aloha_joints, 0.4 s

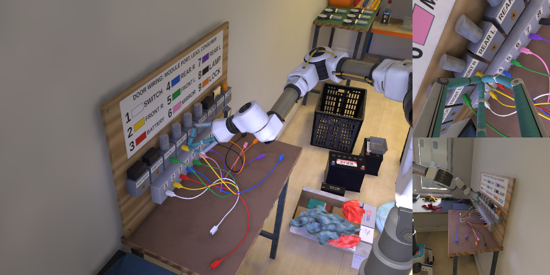R joints 79 40 -105 112 21 -73 -82, 709 -132 220, 76 -9 -65, -64 7 -76, 0, tips 0 -6 197, 5 4 198, -6 4 198. Torso joints 434. Base. Camera 268 869 1025, 29 -76 -58, -93 -36 0
[1.383, 0.700, -1.838, 1.952, 0.361, -1.278, -1.430, 0.00, 0.000, -0.006, 0.197, 0.005, 0.004, 0.198, -0.006, 0.004, 0.198, 0.434, 0.000, 0.000, 0.000]

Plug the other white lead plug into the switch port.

[1.430, 0.838, -1.846, 2.191, 0.369, -1.191, -1.578, 0.13, 0.000, -0.018, 0.200, 0.016, 0.009, 0.200, -0.015, 0.009, 0.199, 0.434, 0.000, 0.000, 0.000]
